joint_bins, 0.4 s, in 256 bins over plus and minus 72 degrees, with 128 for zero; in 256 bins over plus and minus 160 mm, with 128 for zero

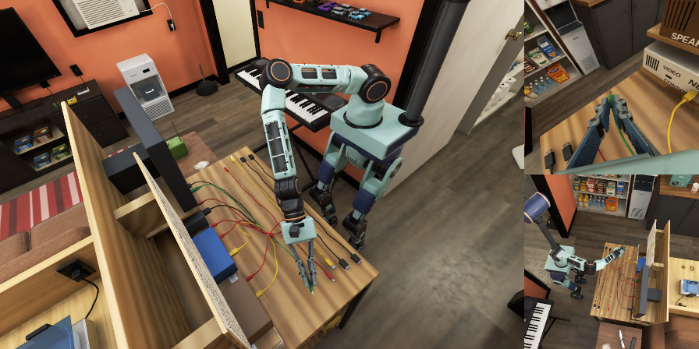R joints 27 70 54 102 -45 3 -30, 597 302 98, 32 69 -65, 91 -42 -1, 10. Torso joints 428. Base. Camera 800 487 889, -32 -58 -74, -80 59 -11

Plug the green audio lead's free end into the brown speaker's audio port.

101 97 95 143 160 96 147 1 128 128 128 128
